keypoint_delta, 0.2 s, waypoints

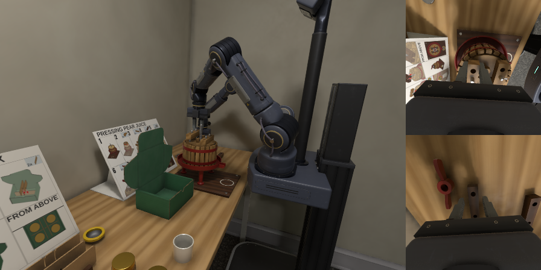R 17 435 1454, 0 100 0, 90 0 -43, 43. L -12 247 1066, 0 100 0, 93 0 -37, 25. Base. Camera 482, 1 24 97, 100 -6 0

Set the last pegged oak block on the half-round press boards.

L501505499477501509524500491 B500500500
